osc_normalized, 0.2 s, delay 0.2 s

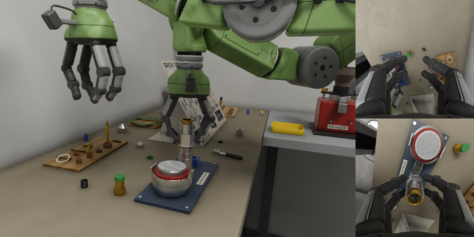R 399 154 109, 0 0 -100, 79 61 0, 33, tips 18 -24 146, 18 25 147, -18 26 147, -18 -24 147. L 495 332 211, 0 0 -100, 100 5 0, 32, tips 18 24 146, 18 -24 147, -18 -24 146, -18 24 147. Base. Camera 64 663 287, 56 -79 -22, -81 -58 3

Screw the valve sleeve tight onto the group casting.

[0.006, -0.003, 0.001, -0.001, 0.002, 0.626, 0.50, 0.000, 0.000, 0.000, 0.000, 0.000, 0.000, 0.000, 0.000, 0.000, 0.000, 0.000, 0.000, 0.000, 0.000, 0.000, 0.000, 0.000, 0.000, 0.49, 0.000, 0.000, 0.000, 0.000, 0.000, 0.000, 0.000, 0.000, 0.000, 0.000, 0.000, 0.000, 0.000, 0.000, 0.000]
